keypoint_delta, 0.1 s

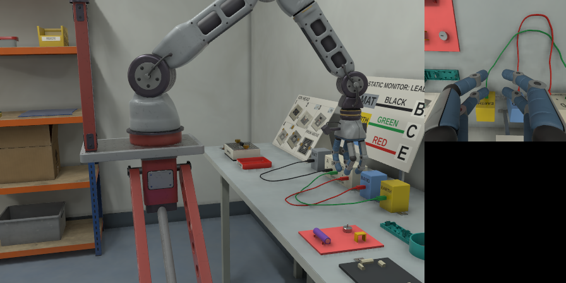R 403 333 1193, 1 100 -1, -26 1 97, 24, tips 19 -20 147, 18 20 147, -18 20 147, -18 -20 147. Base. Camera 467, 0 20 98, 100 2 0

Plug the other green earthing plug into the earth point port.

R474484508500500495498500504i500500500m500500500r500500500 B500500500
